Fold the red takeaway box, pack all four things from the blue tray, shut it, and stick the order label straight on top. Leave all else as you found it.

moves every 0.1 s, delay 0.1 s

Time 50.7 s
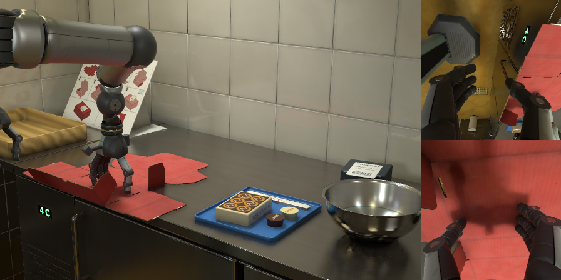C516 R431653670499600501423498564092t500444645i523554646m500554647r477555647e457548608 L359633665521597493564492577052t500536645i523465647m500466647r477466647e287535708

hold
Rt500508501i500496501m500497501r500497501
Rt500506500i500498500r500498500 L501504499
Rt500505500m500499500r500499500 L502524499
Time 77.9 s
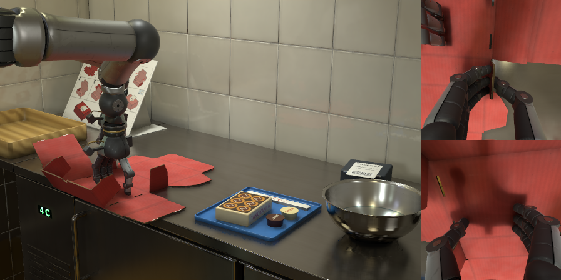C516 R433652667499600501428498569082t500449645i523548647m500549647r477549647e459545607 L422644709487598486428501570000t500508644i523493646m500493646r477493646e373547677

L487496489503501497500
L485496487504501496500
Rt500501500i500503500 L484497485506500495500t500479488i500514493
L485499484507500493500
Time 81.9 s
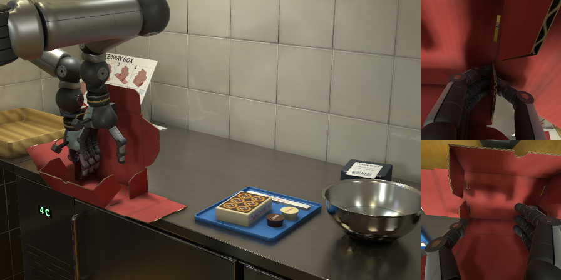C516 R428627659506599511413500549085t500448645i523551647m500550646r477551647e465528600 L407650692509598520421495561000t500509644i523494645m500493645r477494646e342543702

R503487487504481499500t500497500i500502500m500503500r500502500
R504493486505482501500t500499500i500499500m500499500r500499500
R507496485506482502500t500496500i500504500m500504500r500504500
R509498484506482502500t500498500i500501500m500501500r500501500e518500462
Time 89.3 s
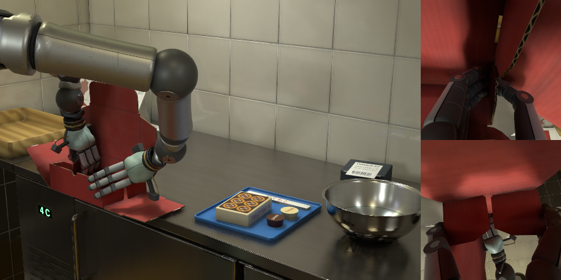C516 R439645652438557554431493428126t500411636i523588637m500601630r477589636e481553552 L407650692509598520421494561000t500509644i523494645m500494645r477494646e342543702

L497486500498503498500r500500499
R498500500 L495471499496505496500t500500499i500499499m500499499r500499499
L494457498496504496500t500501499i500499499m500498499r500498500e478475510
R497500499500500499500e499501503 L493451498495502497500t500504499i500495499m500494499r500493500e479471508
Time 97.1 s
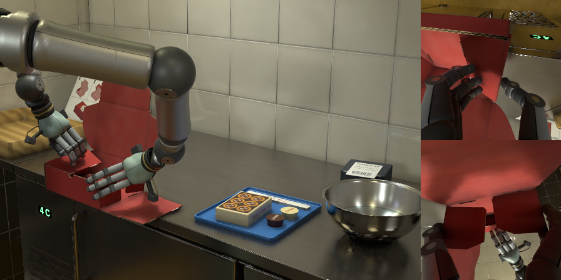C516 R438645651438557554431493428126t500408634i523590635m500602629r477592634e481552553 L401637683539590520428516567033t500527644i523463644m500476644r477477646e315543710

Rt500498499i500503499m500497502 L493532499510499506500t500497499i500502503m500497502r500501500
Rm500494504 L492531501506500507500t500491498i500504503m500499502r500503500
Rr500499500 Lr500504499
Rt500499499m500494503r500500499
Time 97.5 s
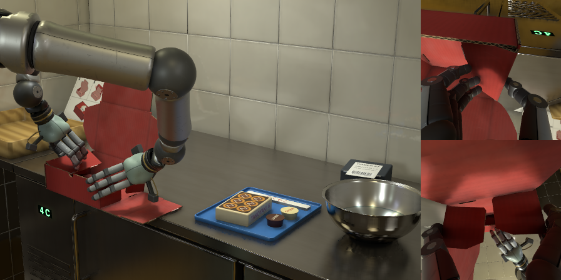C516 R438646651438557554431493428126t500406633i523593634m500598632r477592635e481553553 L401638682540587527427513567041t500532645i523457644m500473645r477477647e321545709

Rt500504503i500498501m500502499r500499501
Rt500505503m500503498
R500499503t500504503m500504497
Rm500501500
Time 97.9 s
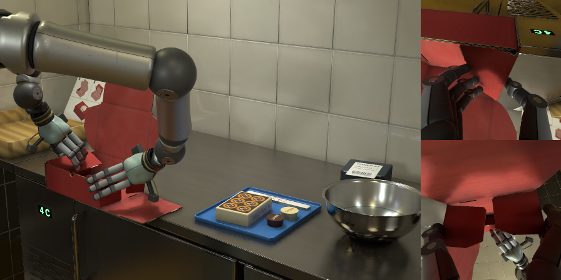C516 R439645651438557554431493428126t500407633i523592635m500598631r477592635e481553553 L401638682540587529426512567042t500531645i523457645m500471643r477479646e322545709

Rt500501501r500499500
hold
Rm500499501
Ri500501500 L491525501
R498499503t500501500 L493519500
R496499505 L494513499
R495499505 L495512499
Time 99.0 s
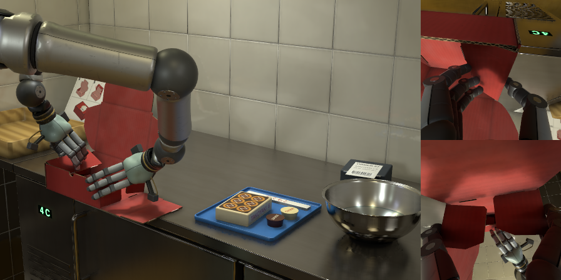C516 R438645652438557554431493428126t500407633i523591635m500601630r477593634e481553553 L402638682536590525426511567042t500532645i523457646m500472644r477479646e322544709

Rt500507505m500494504 L499500505484503507500t500488497
Rt500505504i500499501m500497503r500497503 L501497505483504506500t500492498m500504500r500498500
Rt500506504m500497503r500496503 L503494504483503505500t500498500i500507500m500501500r500493501
Rt500511507i500497502m500494504r500494504 L502495501490502503500t500503500m500497500r500490501
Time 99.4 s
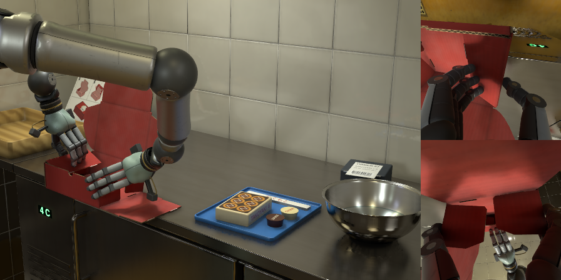C516 R437645653438557554431493428126t500407633i523590636m500598631r477592635e481553553 L401637685528596501428521566039t500529645i523465646m500472647r477480646e316542710

Rt500513507i500495503m500492506r500493504 Lt500503500r500490501
R497500500t500513507i500494503m500491505r500492504 Lm500496500r500494500
Rt500511506i500494503r500492504 Li500501500m500498500
Rm500494504
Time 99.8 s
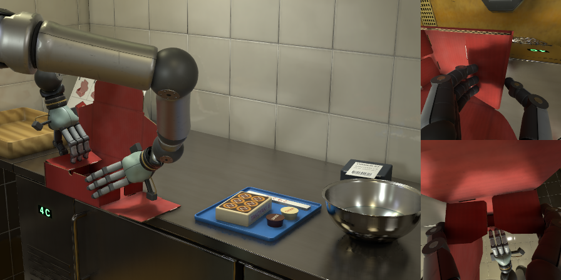C516 R437645653438557554431493428126t500413637i523587638m500595634r477589637e481553553 L401636685526596492429525566047t500534645i523469646m500470647r477470647e315542710

Ri500495503r500493504 Lt500498499r500501500
Ri500495503r500493504 Lt500495499i500501500m500502500r500503500
Rm500495503 Lt500491498i500503499m500504499r500504499
L500499499t500487497i500505499m500506499r500505499
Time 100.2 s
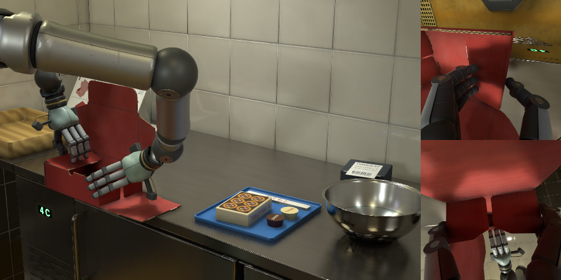C516 R437645653438557554431493428126t500415638i523585639m500593635r477588638e481553553 L401636685526596492429525566049t500536645i523469646m500469647r477470647e315542710

Ri500495502 Lt500488498m500504499
Rt500508504i500494503r500492504 Lt500490498i500504500
Lt500495499i500502500m500499500r500499500
Rt500510505i500492504m500495503r500490505
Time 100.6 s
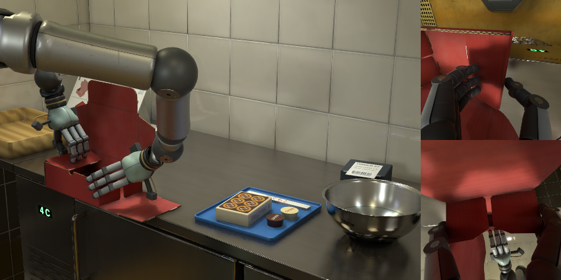C516 R437645653438557554431493428126t500415638i523585639m500591636r477587638e481553553 L401636685525596492428524565041t500533645i523470646m500474646r477475646e315542710

Rt500513507i500491505m500493504r500489506 L498501501502499501500
Rt500514507i500490505r500488506 L495504503504499502500t500494499e508497499
L495507503506499503500
Rt500515507i500489505m500494503r500487506 L497509501507499504500
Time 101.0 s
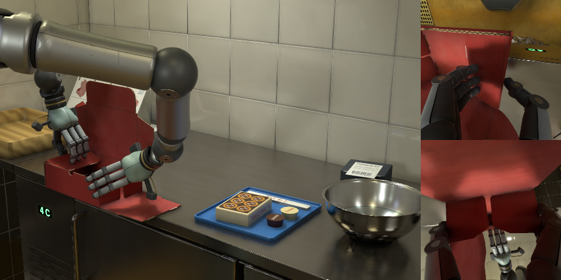C516 R437645653438557554431493428126t500416639i523584640m500590637r477586639e481553553 L400637686524597495428522565041t500532644i523469646m500473646r477473646e316541710

L498511500508499504500t500497500
L499512500508499503500r500501500
L499509500
L499504500502500500500t500497500i500504500m500502500r500502500
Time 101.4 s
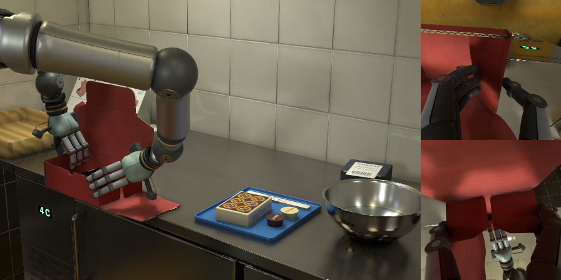C516 R437645653438557554431493428126t500415639i523583640m500588637r477586639e481553553 L400641686519598505426511566037t500528644i523470646m500473646r477473646e323542709

hold
Lr500502500
Ri500488505m500496502 Li500504500m500502501
Lt500497500
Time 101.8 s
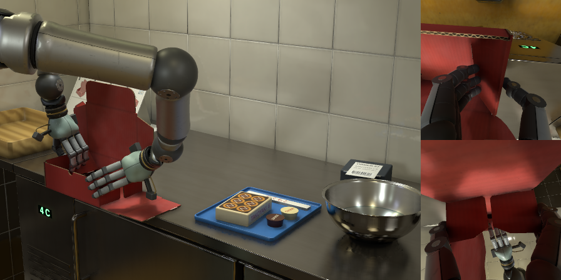C516 R437645653438557554431493428126t500415639i523583640m500588637r477586639e481553553 L400642686519598507426510566035t500527644i523471646m500474646r477475646e324542709

Ri500487506r500486507 L499501500501500500500i500504500m500502500r500501500
Rt500516507r500485507 L498506499505500500500i500504500
Ri500486506 L497511499509499500500t500496499i500505499m500503499r500502500
L496512498510499500500i500504500
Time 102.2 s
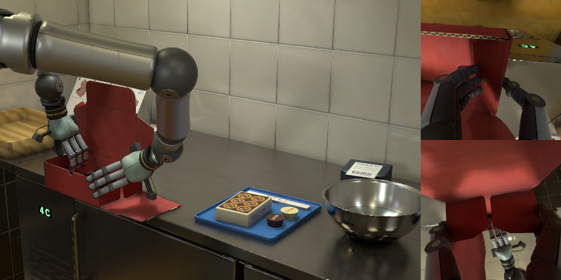C516 R437645653438557554431493428126t500415639i523583641m500588637r477586639e481553553 L399643686519598510426507566033t500526644i523473646m500475646r477476646e325543708

L495511499509500499500t500496499i500504500r500502500
L496508499508500498500t500496499m500502500r500502500
L496505500506500498500t500495499i500504499m500503500r500503500
L495503501503500496500t500495499i500505499m500503500r500503500
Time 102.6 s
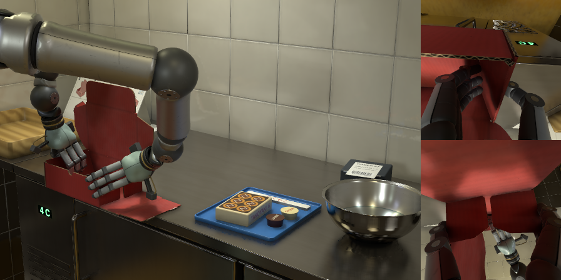C516 R437645653438557554431493428126t500415639i523583641m500588637r477586639e481553553 L398647686520595523425500566028t500524644i523475646m500477646r477478646e329545707

L495502502499501494500t500494499i500506499m500504500r500503500
L494501503497502492500t500494499i500506500m500504500r500503500
L494499503495502491500t500494499i500507499m500505499r500504499
Ri500485506r500484507 L494498502494502490500t500494498i500508498m500506498r500504499
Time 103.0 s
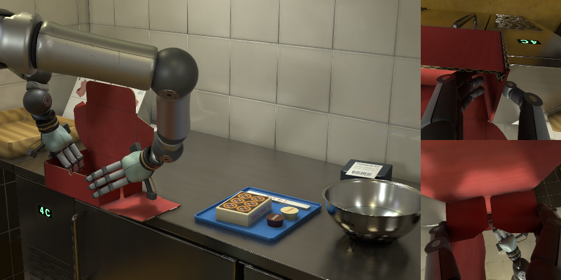C516 R437645653438557554431493428126t500415639i523583641m500588637r477586639e481553553 L397648687528593523426506567021t500519643i523478646m500480646r477482646e322547708

L496497502494502490500t500494498i500509498m500508498r500505499e464500503
L498496502497501493500t500493498r500505499e478499501
L499496501i500507499m500507499r500506499
L500497501500500498500t500493498m500507498r500506498
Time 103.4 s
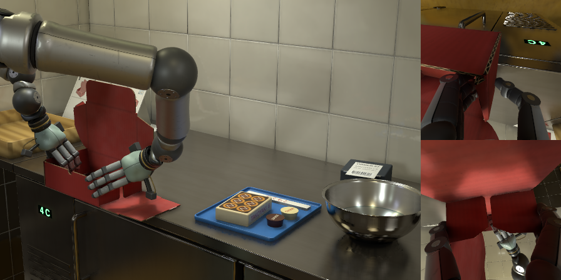C516 R437645654438557554431493428126t500415639i523583641m500588637r477586639e481553554 L396647688540590516429519567013t500515642i523483646m500484645r477485645e308547710

Lt500492498i500507498m500508498r500507498
Lt500490497i500507498r500508498
Lt500490497i500507498m500508498
Lt500488496i500508497m500509497r500509497
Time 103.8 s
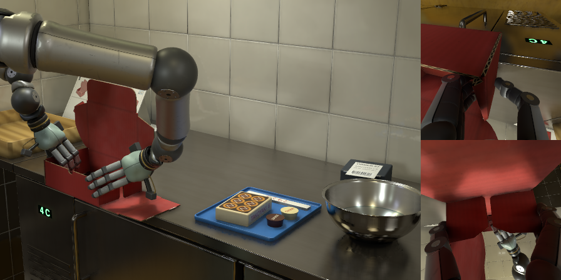C516 R437645654438557554431493428126t500415639i523583641m500588637r477586639e481553554 L396647688541590516429520567011t500514642i523484646m500485646r477486646e307547710

Rt500515507i500484506m500497502 Lt500488495i500509497m500510496r500510496
Lt500487495i500509497m500511496r500511496
Lt500486494i500509497
hold
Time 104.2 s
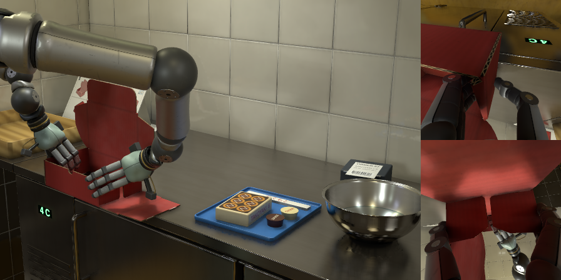C516 R437645654438557554431493428126t500415639i523582641m500588637r477586639e481553554 L396647688541590516429520567009t500513643i523486646m500486646r477487646e307547710

Lt500484494i500509497m500511496r500512496
L499499499499500499500
Rt500515507m500498501 L499499499497500497500
L499500499495500495500
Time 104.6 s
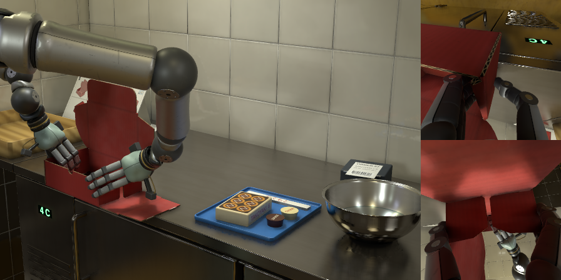C516 R437645654438557554431493428126t500415639i523582641m500588637r477585639e481553554 L396647688541590516429521567008t500513643i523486646m500487646r477487646e306547710

L499500499494500494500
L499499500494500493500t500485493i500509496m500512495r500513494
L499498500495500493500
L499499500495500493500
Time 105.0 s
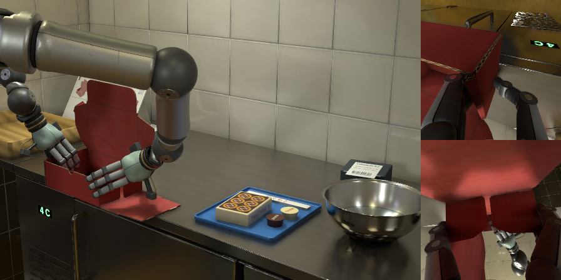C516 R437645654438557554431493428126t500415639i523582641m500588637r477585639e481553554 L396647688548587509431531566008t500513643i523487646m500487646r477486647e298549709

L499499499494500493500
L499499500495500494500r500515493
hold
hold
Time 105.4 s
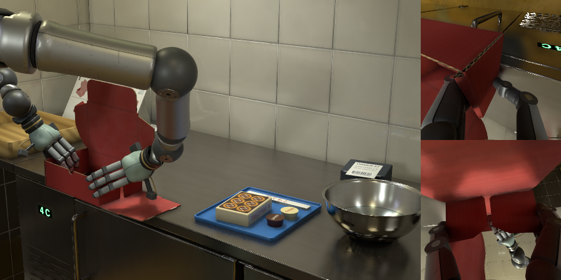C516 R437645654438557554431493428126t500414639i523582641m500588637r477585639e481553554 L396647688556583503435541563007t500512642i523488646m500486646r477485647e291550708

Ri500483507m500499501r500484507 L500498499499499499500t500487495i500508497m500513494r500517492
hold
L500499499500500500500
L500499498503500503500
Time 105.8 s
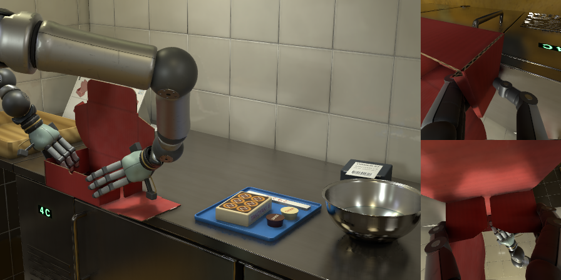C516 R437645654438557554431493428126t500414639i523582641m500589637r477585639e481553554 L396647688556583503435542563007t500512642i523488646m500486646r477485647e291551708

L501499498506499506500
L501500498507499507500
L501500498507500508500
L501500498507500508500e530493503
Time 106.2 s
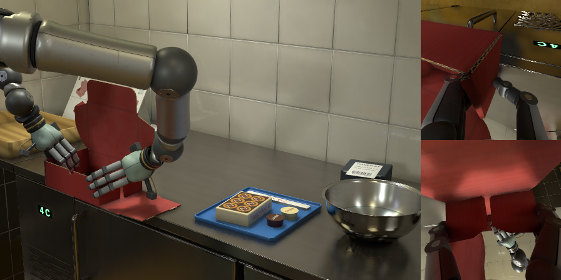C516 R437645654438557553431493428126t500414638i523582641m500589637r477585640e481552554 L396647688549587509432532566007t500512643i523488646m500487646r477487646e297550709

L501500499507499508500
L500501499507499508500m500511495r500513494
Rt500514506m500499500 L500501498507500508500
L500501499508500508500
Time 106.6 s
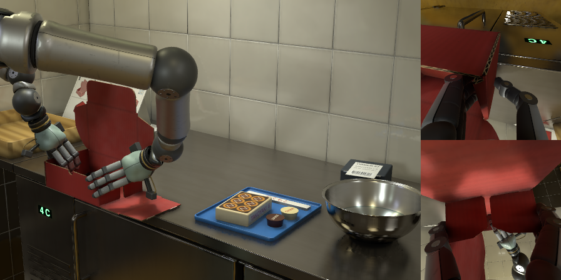C516 R437645654438557554431493428126t500414638i523582641m500588637r477585640e481552554 L396648688538591518429517568007t500513643i523488645m500488645r477489645e310547710

L501501499508500508500t500483493i500508497m500511496
L500501499508500508500
L500501499506500507500
L499501499504500504500
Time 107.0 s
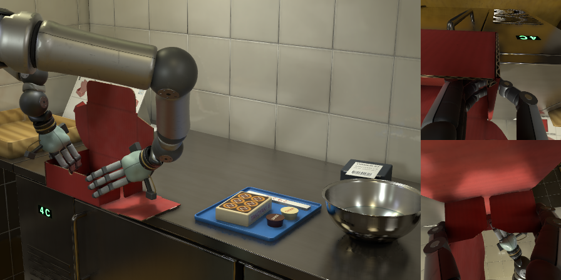C516 R437645654438557553431493428126t500414638i523581642m500588637r477584640e481552554 L396648688528592528428501569006t500513644i523488645m500490645r477491644e324547708

L499501499m500509496r500508497
hold
hold
L498501500501500496500
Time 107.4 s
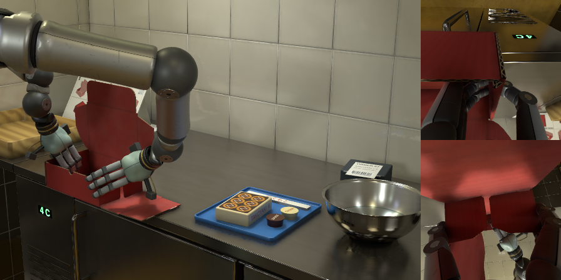C516 R437645654438557553431493428126t500414638i523581642m500588637r477584640e481553554 L397648688524592531428496569005t500514644i523489645m500490645r477492644e328547707

L498500500502499492500
Rt500515507m500492504r500486506 L498500500502499491500
L498500500502500491500
L498499500502500490500
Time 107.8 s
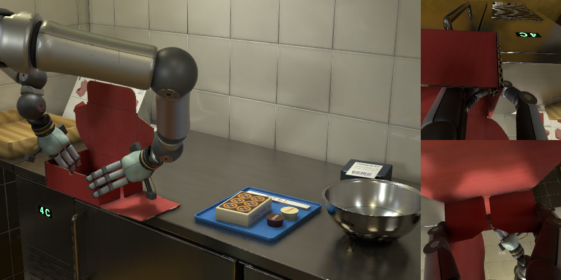C516 R437645654438557553431493428126t500414638i523581642m500587637r477584640e481553554 L397648688532589533427501568005t500513644i523489645m500490645r477491645e323548708

Rt500511505i500488504m500496502r500490504 L498499500502499490500
Rt500504502i500496502m500499501r500497502
R501502499t500499500i500501500m500501500r500501500 L499498500501500498500t500483491i500506498r500511494
R502501498i500501499m500502499r500501499
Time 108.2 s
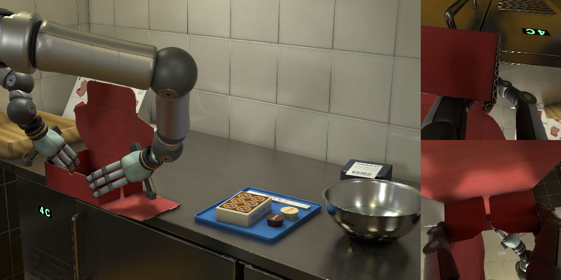C516 R437645654438557553431493428126t500413637i523581642m500585638r477584640e481553554 L396648688541584535426508567005t500513644i523489645m500490645r477490646e315550709

R502500498
R502498497t500501500i500500499
R504494495t500499498i500503498m500503498r500502498 L499499499
R510486489t500494494i500509494m500508496r500508494
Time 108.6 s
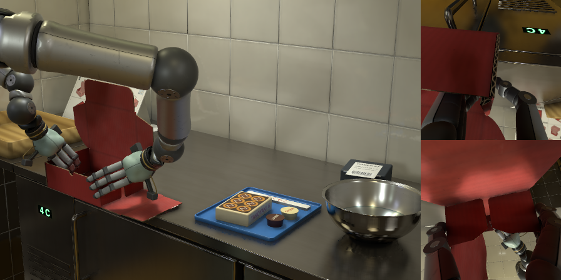C516 R438645653438557554431493428126t500412637i523582641m500587637r477586639e481552553 L396648688542584535427508568004t500512643i523489645m500490645r477490645e315550709

R516478483t500488490i500516491m500513493r500513492
R522472479t500490493i500514492m500512494
R525469478t500493495m500507496
R522467478m500501499
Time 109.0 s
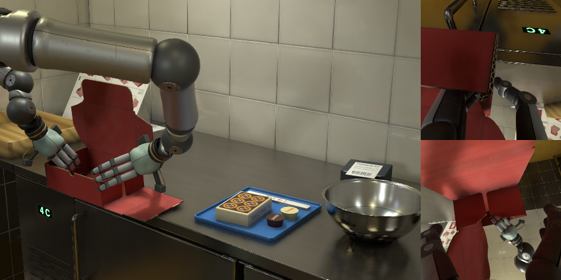C516 R445636647439558554431493428126t500404630i523595633m500599631r477596632e482546544 L396648688542584536427508568004t500512643i523489645m500490645r477490645e315550709

R515468476m500498501
R498472469t500499499i500501499
R483479465
R484488476
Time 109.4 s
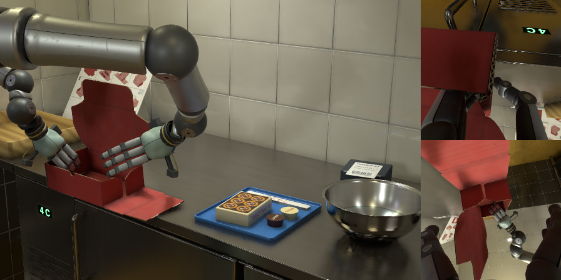C516 R451623636439558554431493428126t500401628i523598631m500599631r477598631e481539530 L397648688542584536427508568004t500512643i523489645m500490645r477490645e315550709

hold
R498499500
hold
hold
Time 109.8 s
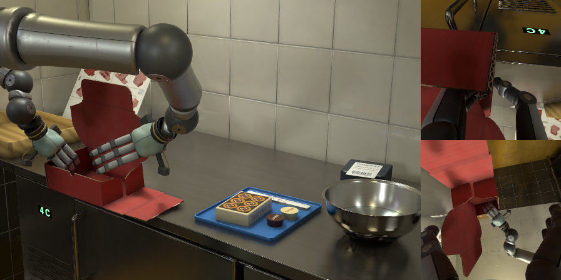C516 R448620629438558554431493428126t500401628i523599631m500599631r477598631e479538523 L396648688542584536427508568004t500512643i523489645m500490645r477490645e315550709

hold
R498499498
R498500498 L498499500
R498500499 L498499500e502497500
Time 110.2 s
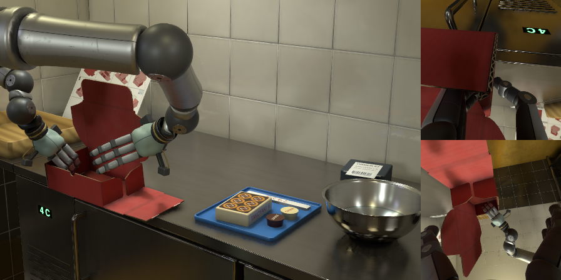C516 R447620629438558554431493428126t500401628i523599631m500599631r477598631e479538523 L396648688542584536427508568004t500512643i523489645m500490645r477490645e315550709

hold
hold
hold
Rm500499500
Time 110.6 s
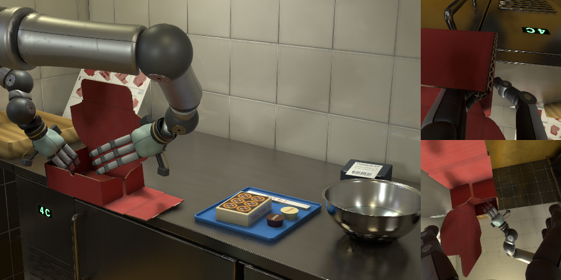C516 R447620629438558554431493428126t500401628i523599631m500599631r477598631e479538523 L396648688542584536427508568004t500512643i523489645m500490645r477490645e315549709

Rt500505505i500495504m500494504r500495504
Rt500513511i500486510m500486510r500487510
Rt500521515i500479513m500480513r500480513
Rt500521514i500479512m500480512r500480512
Ri500486508
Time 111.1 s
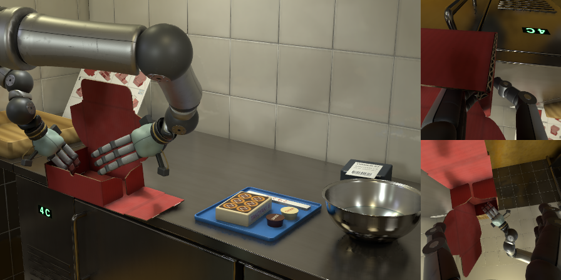C516 R447620629438558554431493428126t500413638i523584641m500585641r477585641e479538523 L396648688542584536427508568004t500512643i523489645m500490645r477490645e315549709

hold
hold
hold
R493499505499499496500t500504500i500497500m500496500r500496500 L499499500499500500500
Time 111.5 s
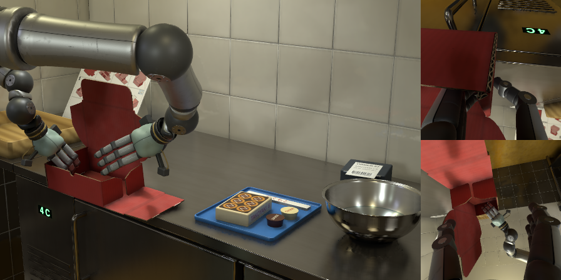C516 R447620629438558554431493428126t500424645i523574647m500575646r477575646e479538523 L396648688542584536427508568004t500512643i523489645m500490645r477490645e315549709

R487499510498498492500t500504502i500498501m500497501r500497501e505493515 L499500500498500501500
R484499512497498490500t500511504i500494502m500493502r500494502 L500500501498500502500
R485500512497499490500t500502500i500498500m500498500r500498500 L500500501497500502500
R486500512497499490500t500502499i500497500m500496500r500496500 L499500501497500502500
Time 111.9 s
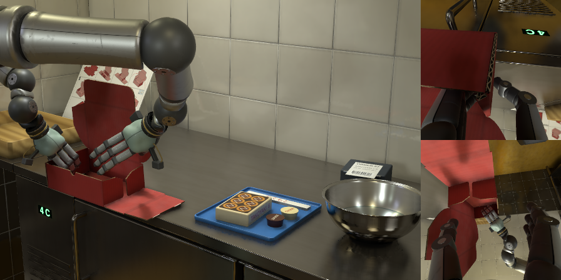C516 R442620633444566550432498427122t500430647i523571648m500570647r477571647e481536527 L397648688540586533427508567004t500512643i523489645m500490645r477490645e316549709

R486500512497498490500t500501498i500497499m500497499r500496499 L499501500498500502500
R486499512497498490500t500505498i500494499m500496499 L499500500499500501500
R487499512497498490500t500503499i500496499m500496499r500496499
R488499512497499490500t500505499i500497499m500495500r500496500
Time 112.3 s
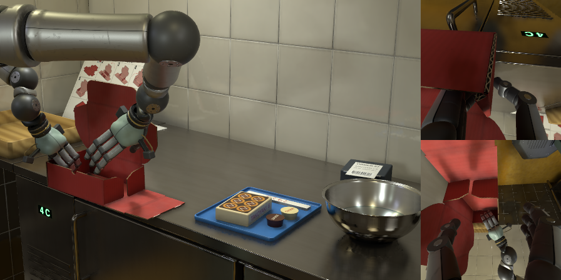C516 R437621639453575546434505425113t500434645i523565647m500565647r477566647e482534536 L397648689538587531426508567004t500512643i523489645m500490645r477491645e316548709

R488500512497499490500i500496500m500495500r500495500
R489500511497498491500t500506500i500495500m500494500r500495500e501488530
R489499511497498491500t500508500i500494500m500495500r500494500e500489530
R489499511497498493500t500509500m500494500e499494528
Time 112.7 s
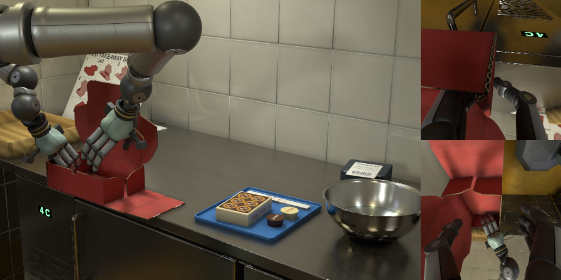C516 R433621644463583541437511423103t500438645i523560647m500559646r477560647e483530547 L397648689538587531426508567004t500512643i523489645m500490645r477491645e316548709

R490499511498499495500t500508500i500494500m500494500r500494500e498496525
R492500510498499496500t500507500i500495500m500494500r500495500e498494523
R492500509498499496500t500506500i500494500m500494500r500494500
R492500510498499496500t500506500i500495500m500494500r500495500
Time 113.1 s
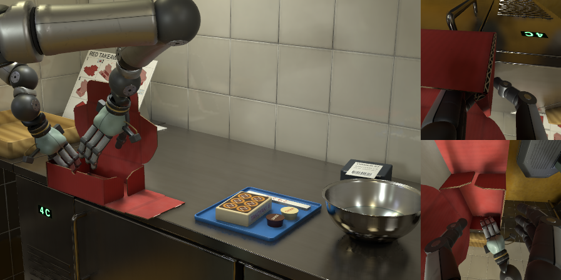C516 R429622648469587538440513421088t500447645i523554647m500552646r477554647e482527558 L396648689538587531426508567004t500511643i523489645m500490645r477491645e316548709

R492500510498499496500t500507500i500494500m500494500r500494500
R493499510498498496500t500507500i500495500m500494500r500495500
R493499510498498496500t500507500i500494500m500494500r500494500
R493499510498499496500t500506500i500495500m500495500r500495500
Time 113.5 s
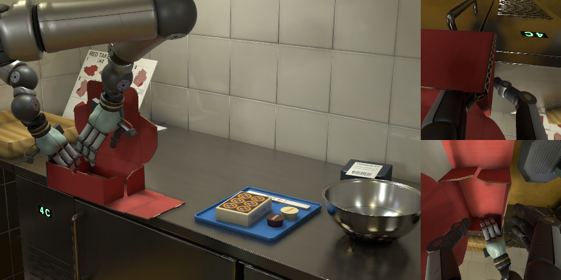C516 R426622653473590534443514419074t500453645i523548647m500546646r477548647e480526567 L396648689538587531426508567004t500511643i523489645m500490645r477491645e316548709

R494499510498499496500t500506500i500494500m500495500r500494500
R493499510498499496500t500506500i500495500m500495500r500495500
R493500511497499496500t500504500i500494500m500495500r500494500
R494500511497498496500t500504500i500495500m500495500r500495500
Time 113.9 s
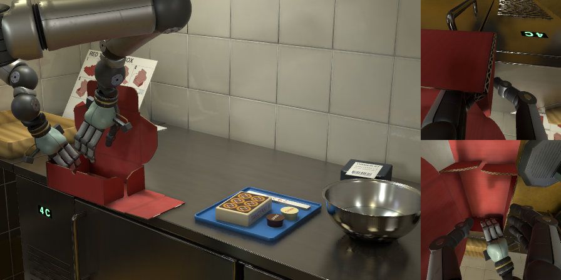C516 R423622658478592531445514418063t500459645i523542646m500540646r477542647e477524577 L396648689538587531426508567004t500511643i523489645m500490645r477491645e316548709

R493500512498498496500t500505500i500494500m500495500r500494500
R493500512499499496500t500505500i500495500m500495500r500495500
R494500513499499497500t500506500i500494500m500494500r500494500
R495500513499498498500t500505500i500492500r500495500
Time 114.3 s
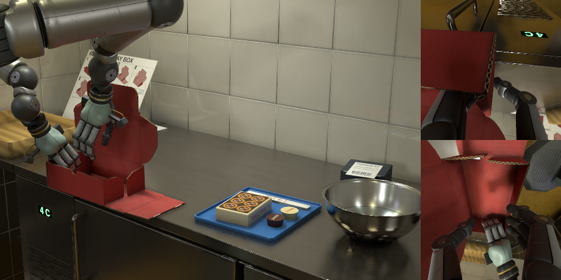C516 R421623663482594528447515416053t500464645i523536647m500534646r477536647e473522586 L396648689538587531426508567004t500511643i523489645m500490645r477491645e316548709

R495500513499498498500t500506500i500494500m500494500r500494500e489497518
R496501514499498498500t500506500i500495500r500495500e489496517
R496501515500498498500t500507500i500494500m500494500r500494500
R497501516500498498500r500492500
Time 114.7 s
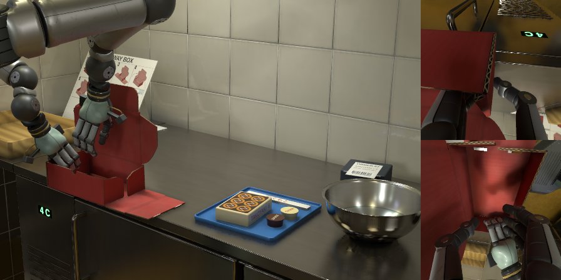C516 R419623670484595526451515414041t500470645i523529647m500529646r477530647e468521594 L396648689538587531426508567004t500511643i523489645m500490645r477491645e316548709

R497501516499498498500t500506500i500494500m500494500r500494500 Lt500485493m500511495r500510496
R496501517499498498500t500506500i500495500r500495500
R494502518500498498500t500506500i500494500m500495500r500494500
R493503519500498498500t500506500i500495500m500493500
